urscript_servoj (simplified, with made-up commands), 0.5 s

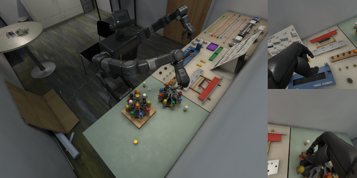R joints 115 -1 -96 67 -108 88 -79, 608 66 191, 7 15 -99, 87 -50 -1, 9, tips 15 29 124, 16 62 126, 6 45 63, -11 42 56, -22 42 51. L joints 122 89 -75 115 94 -89 39, 399 403 278, 3 -20 -98, -99 -15 0, 19, tips 15 -23 125, 15 -71 126, 6 -43 74, -10 -41 66, -21 -39 60. Torso joints 201. Base. Camera 788 -553 913, -46 40 -80, 71 70 -6
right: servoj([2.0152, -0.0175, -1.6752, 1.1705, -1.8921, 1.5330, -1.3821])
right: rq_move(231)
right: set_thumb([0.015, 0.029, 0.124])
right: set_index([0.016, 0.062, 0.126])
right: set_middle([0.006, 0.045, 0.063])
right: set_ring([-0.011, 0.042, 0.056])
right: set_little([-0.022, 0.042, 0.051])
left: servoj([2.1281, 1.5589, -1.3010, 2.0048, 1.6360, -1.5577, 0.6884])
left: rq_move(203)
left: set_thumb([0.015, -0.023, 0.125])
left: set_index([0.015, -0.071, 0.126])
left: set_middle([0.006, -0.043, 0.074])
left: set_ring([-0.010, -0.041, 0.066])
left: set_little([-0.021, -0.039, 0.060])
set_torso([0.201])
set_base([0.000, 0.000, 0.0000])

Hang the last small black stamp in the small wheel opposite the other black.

right: servoj([2.0282, 0.0409, -1.6869, 1.2830, -1.9020, 1.5557, -1.3398])
right: rq_move(255)
right: set_thumb([0.016, 0.041, 0.121])
right: set_index([0.017, 0.051, 0.122])
right: set_ring([-0.011, 0.043, 0.056])
right: set_little([-0.021, 0.041, 0.051])
left: servoj([2.1283, 1.5579, -1.3007, 2.0053, 1.6357, -1.5584, 0.6900])
left: set_thumb([0.015, -0.023, 0.124])
left: set_middle([0.006, -0.044, 0.074])
left: set_ring([-0.010, -0.041, 0.065])
set_base([0.000, 0.000, 0.0001])
